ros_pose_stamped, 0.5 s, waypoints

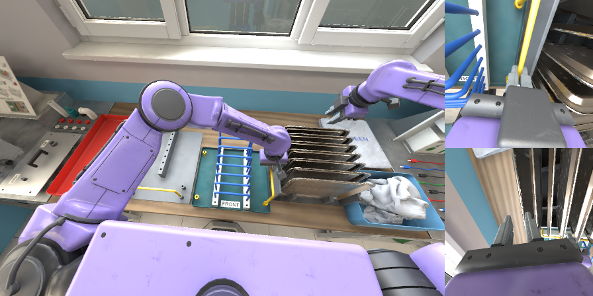R 550 -371 1116, 31 0 -95, -95 0 -31, 28. L 400 -179 943, -1 -19 -98, 0 -98 19, 8. Base. Head 5 58. Camera 119 6 1530, 53 5 -85, 9 -100 0
right_pose: {position: {x: 0.5503, y: -0.3710, z: 1.1159}, orientation: {x: -0.699, y: 0.698, z: -0.111, w: 0.108}}
right_gripper: {position: 0.0278}
left_pose: {position: {x: 0.4005, y: -0.1786, z: 0.9432}, orientation: {x: 0.996, y: -0.001, z: -0.004, w: 0.094}}
left_gripper: {position: 0.0077}
base: {forward: 0.0000, left: 0.0000, turn_left: 0.000}
head: {pan: 0.086, tilt: 1.012}

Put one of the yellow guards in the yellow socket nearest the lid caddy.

right_pose: {position: {x: 0.5500, y: -0.3709, z: 1.1164}, orientation: {x: -0.699, y: 0.698, z: -0.111, w: 0.108}}
left_pose: {position: {x: 0.4000, y: -0.1790, z: 0.9255}, orientation: {x: 0.996, y: -0.001, z: -0.004, w: 0.094}}
left_gripper: {position: 0.0000}
